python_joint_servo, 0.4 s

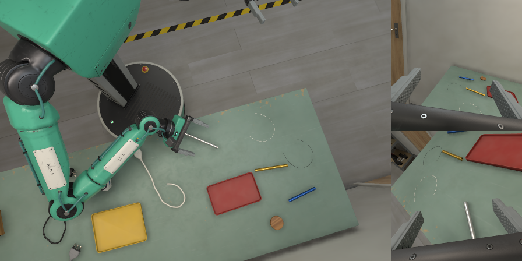R joints 32 45 -67 133 -3 -71 -92, 507 -123 920, 80 22 -55, 4 -94 -32, 110. L joints 5 28 21 133 -112 59 -18, 542 317 1155, 85 -52 -7, -52 -86 -1, 110. Torso joints 681. Camera 566 -242 1824, -9 16 -98, 87 49 0
right.servo_j([0.553, 0.794, -1.167, 2.319, -0.057, -1.233, -1.604])
right.gripper.move(0.110)
left.servo_j([0.084, 0.484, 0.369, 2.318, -1.958, 1.026, -0.309])
left.gripper.move(0.110)
torso.move(0.681)

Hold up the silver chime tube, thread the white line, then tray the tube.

right.servo_j([0.698, 0.740, -1.397, 2.368, 0.024, -1.499, -1.657])
left.servo_j([0.084, 0.484, 0.369, 2.317, -1.957, 1.026, -0.310])
